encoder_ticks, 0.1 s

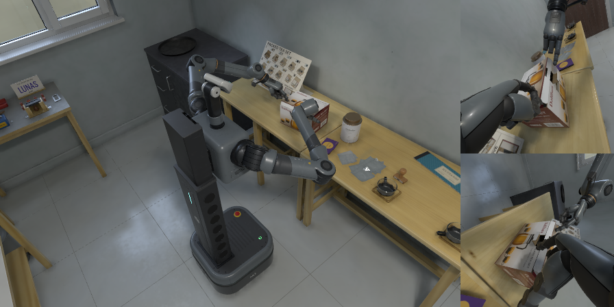R joints 52 54 -46 119 60 -59 -33, 602 -45 914, 62 -7 -78, 0 100 -9, 71, tips 17 -13 122, 29 105 124, 6 44 75, -13 40 67. L joints 107 83 -125 96 -21 32 114, 595 211 911, 7 -11 -99, -60 79 -13, 0, tips 35 -77 95, 30 -110 121, 6 -40 65, -13 -37 59. Torso joints 531. Base. Camera -489 -1003 2055, 36 62 -69, 80 -59 -11
2637,2658,1521,3402,2728,1378,1667,71,17,-13,122,29,105,124,6,44,75,-13,40,67,3263,2994,622,3143,1805,2408,3344,0,35,-77,95,30,-110,121,6,-40,65,-13,-37,59,531,0,0,2048

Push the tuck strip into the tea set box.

2643,2648,1521,3380,2734,1387,1656,71,18,-12,122,29,104,124,6,43,75,-13,40,66,3267,2996,619,3145,1802,2404,3352,0,35,-77,95,30,-110,121,6,-40,64,-13,-37,59,531,0,0,2048
